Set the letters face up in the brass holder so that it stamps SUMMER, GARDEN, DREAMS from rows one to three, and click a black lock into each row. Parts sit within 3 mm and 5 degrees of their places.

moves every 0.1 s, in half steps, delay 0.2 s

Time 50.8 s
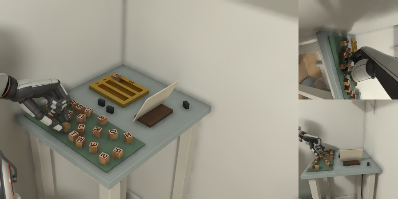C534 R444686483559579484532495595007t521557677i530609678m501562606r485558594l470555584e423563389

Ri499499500m500500501l501500501
Ri499499500
Ri499499500
Ri499499500
hold
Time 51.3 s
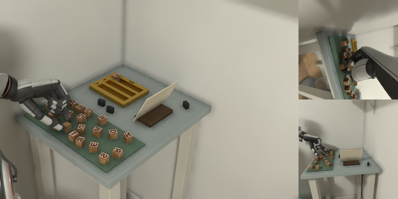C534 R444686483559579484532495595004t522560677i529608678m501562605r485557594l469555585e423563389

Rr501500500
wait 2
Rt500498500i499503500
Rt500502499i499499500m500500499r500500498l500500498
Rt499500500i499501500m500500501r499500500l501500500
Rt500501500i499498500
Ri499498500m500500501r500500501l501500501
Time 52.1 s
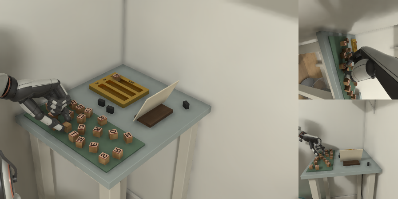C534 R444686483559579484532495595005t522560676i528610678m502562605r485557593l469555584e423563389

hold
Ri499498500
hold
Ri499498500
hold
Ri499500500m500500499r500500499l500500499
Rt500501499i499499500m500500497r500500496l500501497
Rm500500496r500500496l501500496
Rm500500496r500500496l501501496
Ri499499500m500500496r500501496l501501497
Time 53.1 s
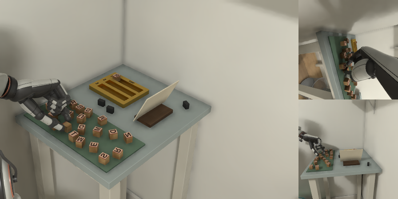C534 R444686483559579484532495595004t521561676i527610678m502561604r485557592l469556583e423563389

hold
Rm500501497r500501498l500500499
Ri499500500
Ri498500500l501500499
hold
Rr500500499
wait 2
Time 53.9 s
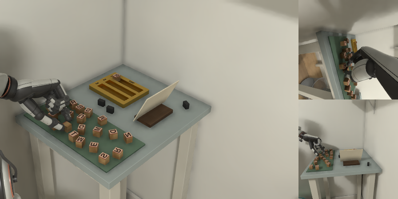C534 R444686483559579484532495595003t522561675i524609678m502562597r485558586l470557578e423563389

Ri499500500
hold
hold
hold
Ri499499499
hold
hold
Ri499500500
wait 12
Rt500481501i499497500m499500508r500499508l500499507
Ri499491500
Rt500484501i499490501
hold
Ri499488500
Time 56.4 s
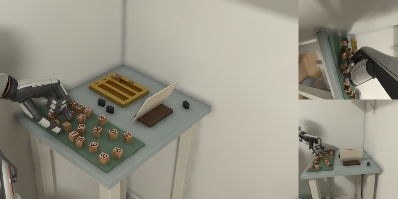C534 R444686483559579484532495595018t521545676i523609678m501560602r485557593l469556584e423563389

Ri499486499m501502504
Ri499485499
Rm501503504
Ri499485499r499500500
Ri499485499
Rt500502499i499494498m501504504l501500499
Rt500503499i500493498m501504501r500501497l501500497
Rt500503499m501503500r500500496l501501496
Rm501502499r500500496
Rm500502499r500501496l501501497
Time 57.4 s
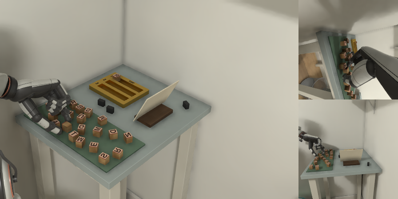C534 R444686483559579484532495595017t521544676i523604678m502559600r485558592l469556583e423563389

Rm500502499l501500497
Ri499495500m500502499r500501497
hold
hold
hold
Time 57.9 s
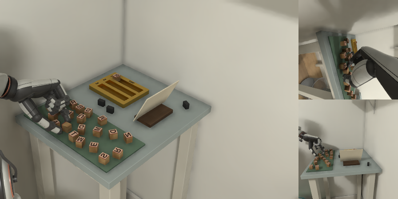C534 R444686483559579484532495595015t521545676i523602678m502561596r485558587l469557578e423563389

hold
hold
Rm501501501
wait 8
Rm501501501
hold
hold
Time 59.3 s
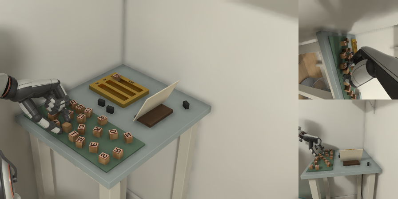C534 R444686483559579484532495595015t521545676i523601678m503561595r485558586l469557578e423563389

hold
hold
hold
hold
Rm501501502
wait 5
Rm501501501
hold
hold
